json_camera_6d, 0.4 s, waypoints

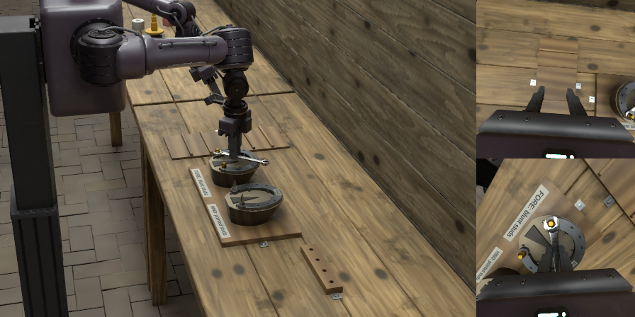R -9 -15 2092, -1 89 46, 47 -40 79, 13. L -64 -199 2288, 40 77 50, 25 44 -86, 44. Camera 1029, 2 -89 -45
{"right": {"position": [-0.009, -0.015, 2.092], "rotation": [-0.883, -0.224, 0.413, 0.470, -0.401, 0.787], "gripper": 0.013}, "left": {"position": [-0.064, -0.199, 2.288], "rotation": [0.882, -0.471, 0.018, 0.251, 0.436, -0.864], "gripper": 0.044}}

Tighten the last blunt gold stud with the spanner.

{"right": {"position": [-0.017, -0.009, 2.080], "rotation": [-0.714, -0.326, 0.620, 0.700, -0.311, 0.643], "gripper": 0.000}, "left": {"position": [-0.064, -0.198, 2.288], "rotation": [0.888, -0.459, 0.010, 0.238, 0.441, -0.865], "gripper": 0.044}}
